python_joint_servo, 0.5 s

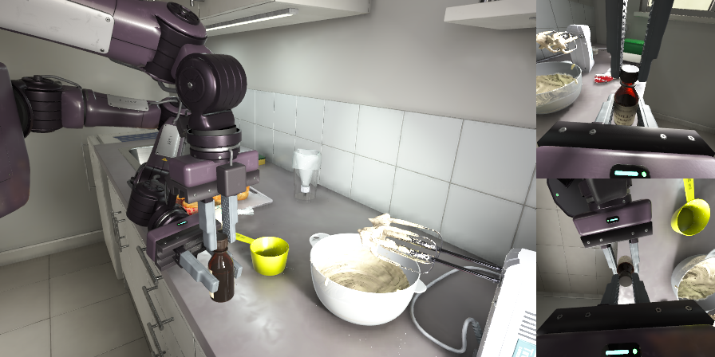R joints 130 -6 -133 68 -60 54 19, 565 8 179, 1 0 -100, 59 81 1, 21. L joints 79 47 -108 119 17 -42 -103, 568 6 115, 84 -48 -26, -50 -87 0, 35. Torso joints 729. Camera 716 -378 410, -20 92 -33, 98 21 1
right.servo_j([2.271, -0.111, -2.324, 1.181, -1.040, 0.935, 0.340])
right.gripper.move(0.021)
left.servo_j([1.378, 0.824, -1.882, 2.078, 0.291, -0.733, -1.793])
left.gripper.move(0.035)
torso.move(0.729)

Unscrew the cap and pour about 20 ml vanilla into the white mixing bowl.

right.servo_j([2.278, -0.126, -2.344, 1.172, -1.032, 0.962, -0.727])
right.gripper.move(0.000)
left.servo_j([1.375, 0.823, -1.888, 2.076, 0.306, -0.732, -1.806])
left.gripper.move(0.025)
